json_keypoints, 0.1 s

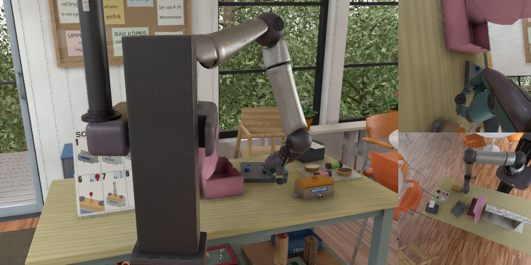R 361 -323 63, 39 -33 -86, 58 81 -5, 9, tips 15 30 124, 16 63 126, 7 45 63, -10 42 56, -22 42 50. Base. Camera -823 -139 589, 96 8 -28, 8 -100 -2
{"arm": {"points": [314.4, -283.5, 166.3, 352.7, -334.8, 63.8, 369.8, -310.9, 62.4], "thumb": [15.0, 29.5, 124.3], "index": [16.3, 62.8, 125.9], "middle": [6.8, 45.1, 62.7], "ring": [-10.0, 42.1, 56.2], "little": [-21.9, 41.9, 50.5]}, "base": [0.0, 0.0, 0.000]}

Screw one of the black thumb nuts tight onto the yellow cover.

{"arm": {"points": [328.3, -283.0, 178.6, 354.6, -330.4, 71.1, 369.0, -316.5, 70.3], "thumb": [18.0, 46.5, 119.3], "index": [18.3, 45.2, 119.4], "middle": [6.8, 44.4, 63.3], "ring": [-10.0, 43.1, 55.1], "little": [-21.3, 41.1, 51.2]}, "base": [-0.1, 0.0, 0.000]}
